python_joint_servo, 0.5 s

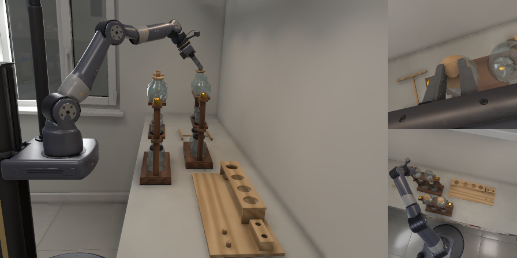R joints -39 41 37 -27 71 -137, 632 348 1287, 64 -2 -76, -2 -100 1, 20. Torso joints 574. Base. Camera 432 -1152 1399, 12 95 -28, 99 -11 5
arm.servo_j([-0.688, 0.720, 0.654, -0.465, 1.237, -2.399])
arm.gripper.move(0.020)
torso.move(0.574)
base.move(0.000, 0.000, 0.000)

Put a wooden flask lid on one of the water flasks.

arm.servo_j([-0.688, 0.714, 0.707, -0.474, 1.195, -2.375])
arm.gripper.move(0.012)
